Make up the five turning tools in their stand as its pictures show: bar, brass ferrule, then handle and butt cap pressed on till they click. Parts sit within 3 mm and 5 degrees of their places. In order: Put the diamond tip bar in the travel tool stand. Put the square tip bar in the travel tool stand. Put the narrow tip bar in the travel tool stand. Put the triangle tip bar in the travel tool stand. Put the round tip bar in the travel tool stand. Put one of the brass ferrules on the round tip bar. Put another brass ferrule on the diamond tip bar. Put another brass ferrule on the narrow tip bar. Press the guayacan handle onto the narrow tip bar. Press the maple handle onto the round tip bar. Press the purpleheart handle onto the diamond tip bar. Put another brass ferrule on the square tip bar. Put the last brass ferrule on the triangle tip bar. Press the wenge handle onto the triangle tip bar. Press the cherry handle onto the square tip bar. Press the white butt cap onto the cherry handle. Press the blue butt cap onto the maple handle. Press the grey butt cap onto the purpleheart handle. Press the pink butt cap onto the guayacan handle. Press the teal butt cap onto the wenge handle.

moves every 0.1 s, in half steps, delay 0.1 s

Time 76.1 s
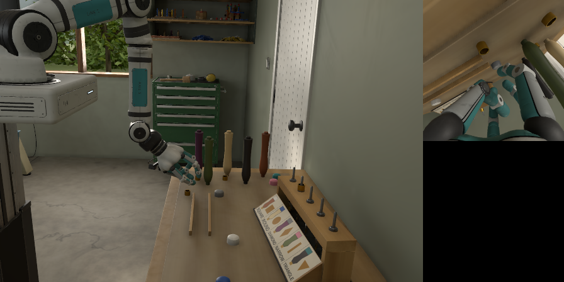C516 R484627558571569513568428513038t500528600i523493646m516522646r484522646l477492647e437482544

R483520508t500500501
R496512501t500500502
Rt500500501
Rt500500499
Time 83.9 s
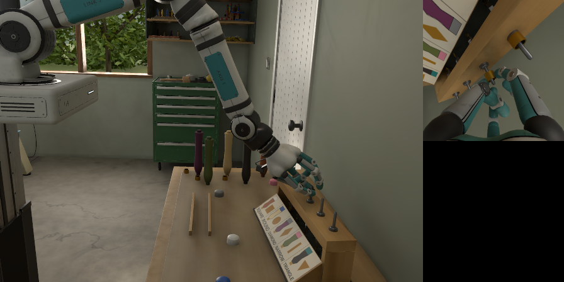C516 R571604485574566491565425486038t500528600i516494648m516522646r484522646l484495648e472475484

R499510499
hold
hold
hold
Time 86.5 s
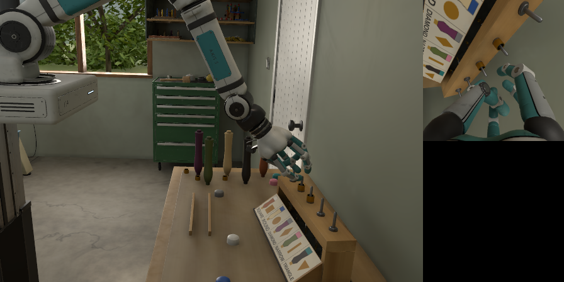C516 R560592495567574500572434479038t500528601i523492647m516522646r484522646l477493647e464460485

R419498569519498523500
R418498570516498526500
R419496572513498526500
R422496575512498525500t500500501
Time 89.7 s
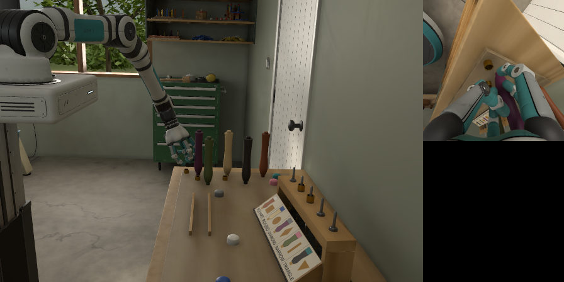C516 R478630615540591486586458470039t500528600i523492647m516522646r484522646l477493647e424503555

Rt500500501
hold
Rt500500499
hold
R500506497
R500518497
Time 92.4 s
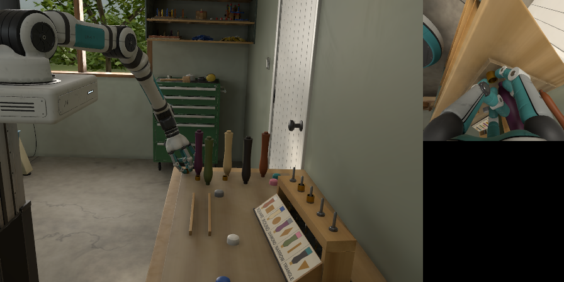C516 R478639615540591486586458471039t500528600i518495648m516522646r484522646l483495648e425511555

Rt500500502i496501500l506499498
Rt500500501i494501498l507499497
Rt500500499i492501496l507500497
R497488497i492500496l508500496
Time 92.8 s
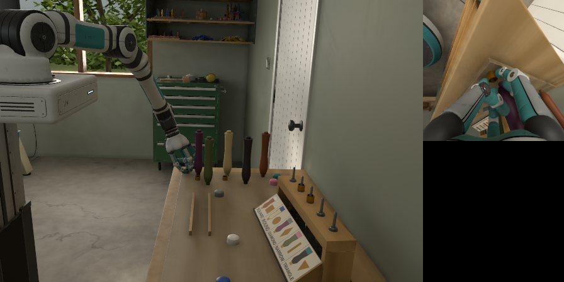C516 R478639615540591486586458471039t500528601i517496649m516522646r484522646l484494648e425511555

R494476497
R479470495500502500500
R461470487500504500500
R451470456500506500500
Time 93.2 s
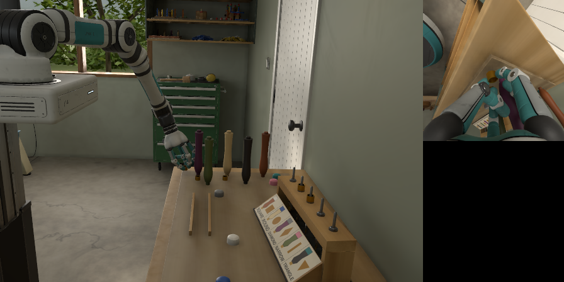C516 R474634614540591486585458469038t500528600i517495649m516522646r484522646l485494647e423504556

R455472425500508500500
R484472400500510500500
R516470387499510501500
R541470386499510501500
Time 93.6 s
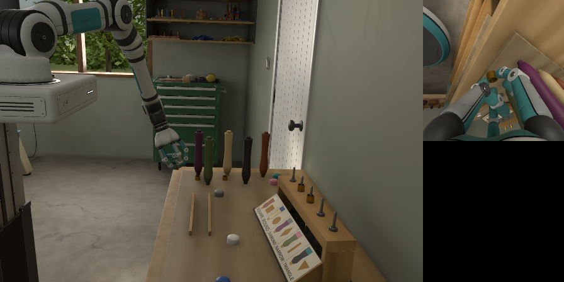C516 R470628595539591484583458464039t500528600i517495649m516522646r484522646l485494647e424486552

R552472389499510499500
R558472392499510499500
R562470393500510500500
R565470396500510500500
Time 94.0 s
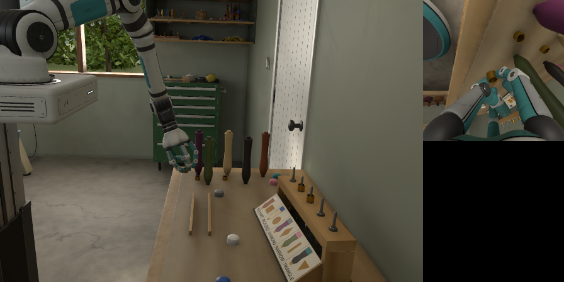C516 R483622572538591481580458458038t500528600i517495649m516522646r484522646l485494647e434475543

R566472398497510500500
R569472401497510500500
R570470402500510500500
R570470402500510500500
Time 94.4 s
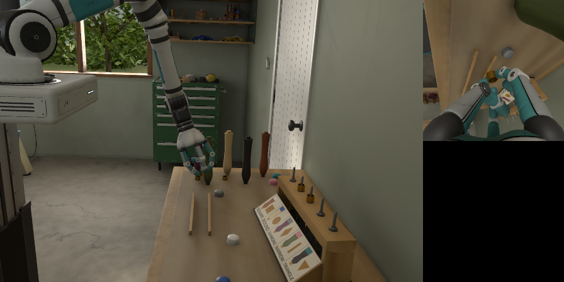C516 R498617550536591478577458453039t500528600i517495649m516522646r484522646l485494647e445468531

R573470402499510499500
R574470404499510499500
R574470407499510499500
R574470407500510500500
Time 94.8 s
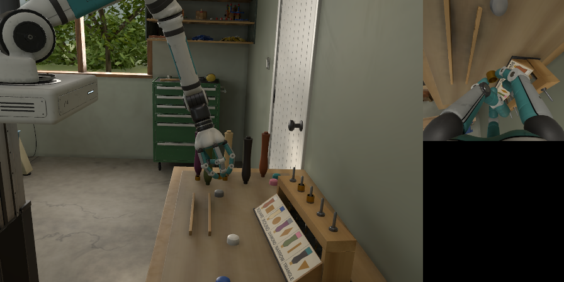C516 R514611530534591475574458447038t500528600i517495649m516522646r484522646l485494647e453464517

R576470405500508500500
R577472407499508499500
R577472407499510499500
R579470408499510499500
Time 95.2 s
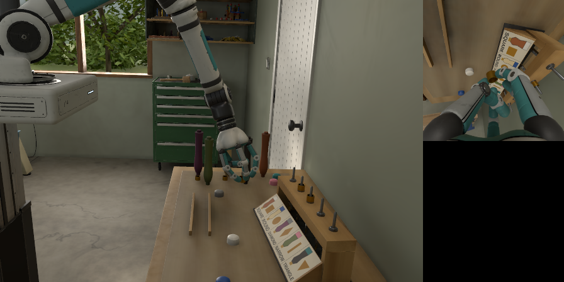C516 R531605510532591473570458442039t500528600i517495649m516522646r484522646l485494647e460463504

R580470410500510500500
R580470410501510499500
R580470410500510497500
R581470411499510499500
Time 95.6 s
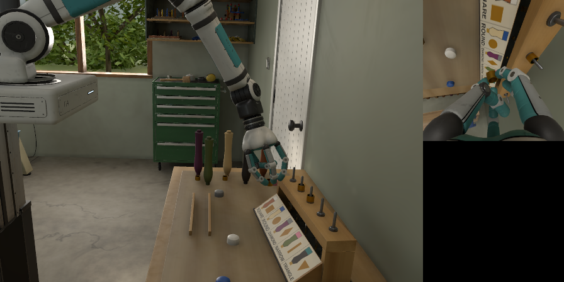C516 R549599491530591471565458437038t500528600i517495649m516522646r484522646l485494647e465465492

R581470414499508499500
R581472414500508500500
R577472418500508500500
R563478433499508499500
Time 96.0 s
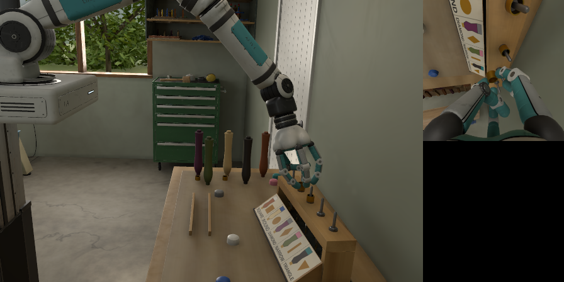C516 R567593473528591469562458433039t500528600i517495649m516522646r484522646l485494647e471472483

R547486451499506499500
R527498473
R509508486
R500508494
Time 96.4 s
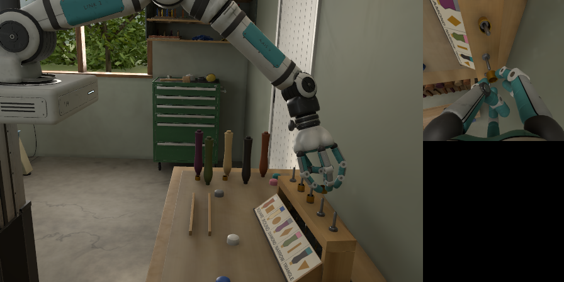C516 R574593466527591468560458432038t500528600i517495649m516522646r484522646l485494647e473477480

hold
hold
hold
hold
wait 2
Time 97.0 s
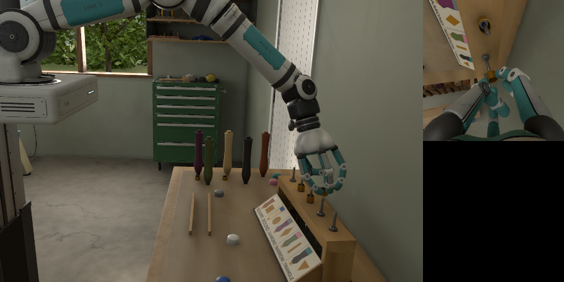C516 R574594466527591468560458432039t500528600i517495649m516522646r484522646l485494647e474478480

R496504496501500499500
R495510494
R496516496501500499500
R496520498
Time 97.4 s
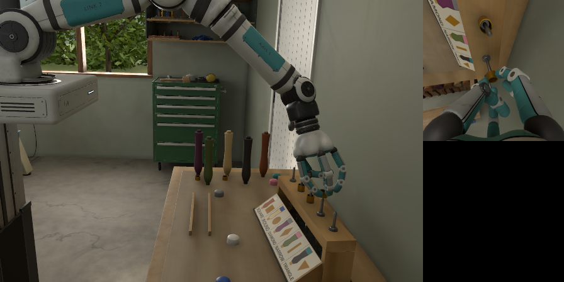C516 R574596465528591468559458432039t500528600i517495649m516522646r484522646l485494647e474478479

R496528498
R499532499
R499532499
R496528498
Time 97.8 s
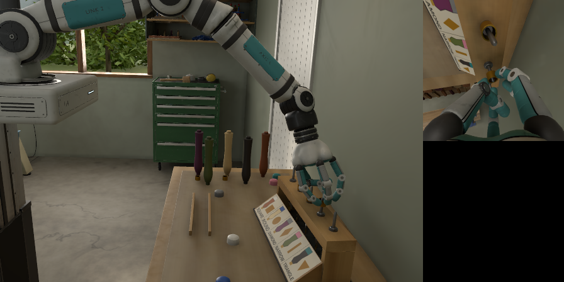C516 R574603465528591468559458431039t500528600i517495649m516522646r484522646l485494647e475483479

R497518497
R497510497
hold
hold
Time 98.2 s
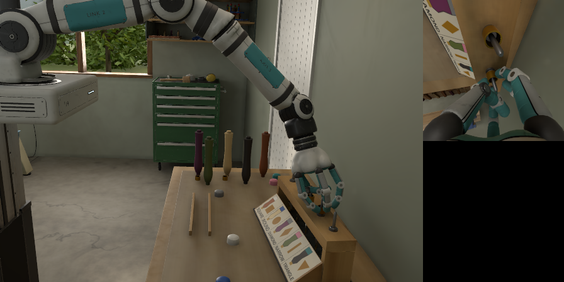C516 R574606465528591468559458432039t500528600i517495649m516522646r484522646l485494647e476485479

hold
Ri503499500l497499500
hold
Ri503499500l497499500
Ri504499500l497499500
Ri503499500l497499500
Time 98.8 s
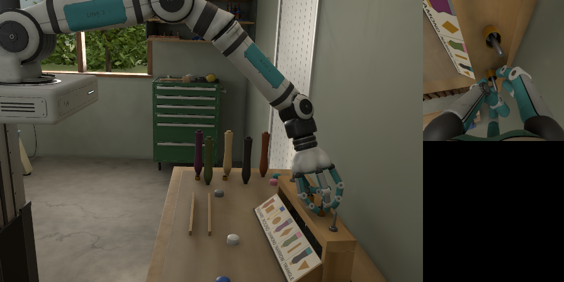C516 R574606465528591468559458432038t500528600i520494649m516522646r484522646l482493647e476485479

Ri503498500l496500500
hold
Ri502499499l497500499
hold
Ri500500499
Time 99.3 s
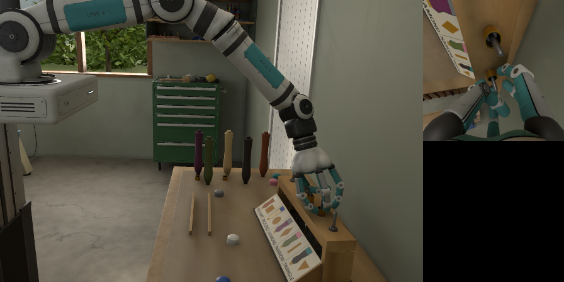C516 R574606465528591468559458432039t500528600i524492648m516522646r484522646l477493646e476485479

Ri499500499l499500500
Rt500500501
R499496499
R499486499
R497472500
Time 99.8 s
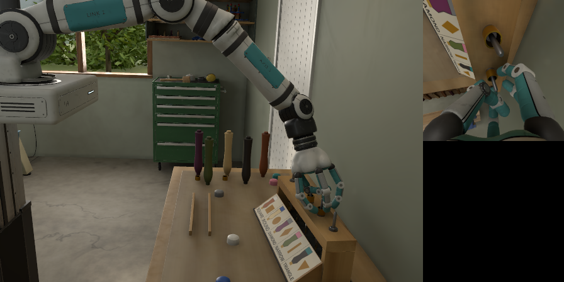C516 R574605465528591468559458432039t500528600i523493647m516522646r484522646l477493646e476485479

R496452498
R497440497
R497446497
R499464499t500500501
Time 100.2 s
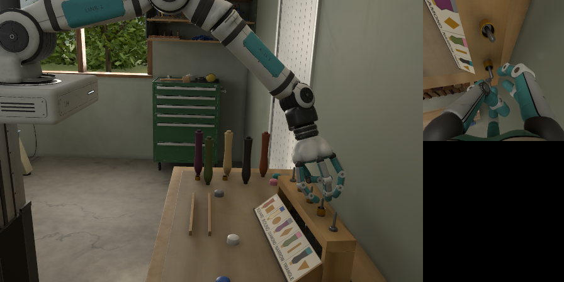C516 R574595465528590468559457432039t500529600i523493647m516522646r484522646l477493646e473477479

R499482499
Rt500500499
hold
hold
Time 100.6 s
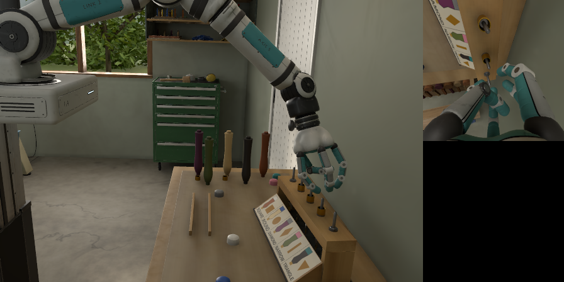C516 R574592465528591468559458432039t500529600i523493647m516522646r484522646l477493646e473476479

hold
Rt500499501
R493498504t500473535i498501500m497496500r503496500l502501500
R484496518501500501500t500451544i501500500m499499500r501499500l499500500
R470494541503496503500t500448538i505498500m502502500r498502500l495498500
